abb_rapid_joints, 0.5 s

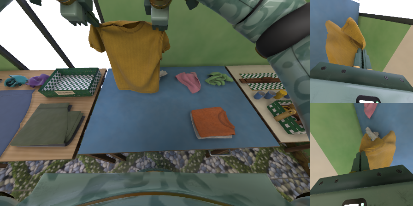R joints 106 9 -73 83 99 -124 24, 597 -24 1222, 66 -8 -75, -75 6 -66, 2. L joints 104 44 -72 95 98 -99 -15, 623 231 1227, 67 -7 -74, 74 -5 68, 2. Torso joints 343. Base. Head 0 54. Camera 137 1 1369, 58 0 -81, 0 -100 0
T_ROB_R: MoveAbsJ [106.0,9.5,-73.4,83.3,98.9,-123.7,23.8], vmax, fine, tool0;
T_ROB_R: g_MoveTo 2.4;
T_ROB_L: MoveAbsJ [104.3,44.1,-71.6,94.7,98.3,-99.0,-15.3], vmax, fine, tool0;
T_ROB_L: g_MoveTo 2.5;
Set_torso [343.2];
Set_base [0.0,0.0,0.0];
Set_head [0.0,54.4];

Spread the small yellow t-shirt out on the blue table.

T_ROB_R: MoveAbsJ [101.8,7.2,-69.2,76.7,81.7,-109.2,4.6], vmax, fine, tool0;
T_ROB_R: g_MoveTo 0.0;
T_ROB_L: MoveAbsJ [104.0,45.0,-72.6,96.4,89.4,-98.2,-8.6], vmax, fine, tool0;
T_ROB_L: g_MoveTo 0.0;
Set_base [0.1,0.1,0.0];
